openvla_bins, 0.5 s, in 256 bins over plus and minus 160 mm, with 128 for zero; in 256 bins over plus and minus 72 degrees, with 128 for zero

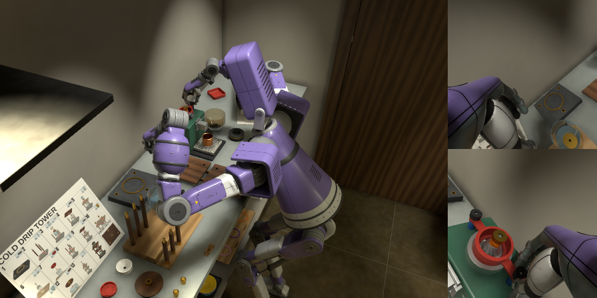R -161 -238 2018, -1 77 63, -100 -1 0, 16, tips 15 33 124, 24 64 126, 7 64 125, -10 40 66. L -239 12 1445, -1 77 64, 85 34 -40, 43, tips 15 -18 124, 24 -75 126, 6 -76 125, -10 -40 66. Base. Camera 1313, 1 -77 -64

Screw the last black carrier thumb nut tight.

128 128 128 128 146 143 0 130 145 119 126 118 124 127 119 124 128 128 125 128 128 128 128 128 128 112 128 128 128 128 128 128 128 128 128 128 128 128 128 128 128
